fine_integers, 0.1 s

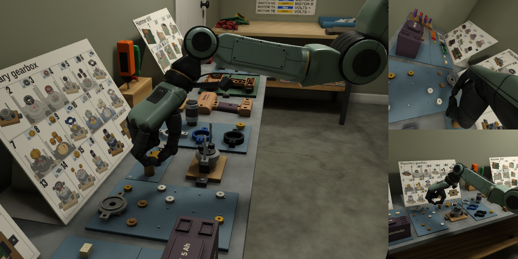R 697 0 60, 6 3 -100, 87 49 6, 0, tips 22 41 129, 25 67 131, 8 53 76, -13 50 68. Camera 753 659 437, -19 -89 -42, -98 21 0
69679,14,5968,15666,26811,847,2,2229,4129,12879,2477,6750,13109,841,5334,7607,-1334,5044,6767

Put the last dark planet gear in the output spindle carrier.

66324,-1335,8358,17305,25847,771,29,2239,4631,12662,2547,6273,12892,842,5338,7595,-1332,5049,6752
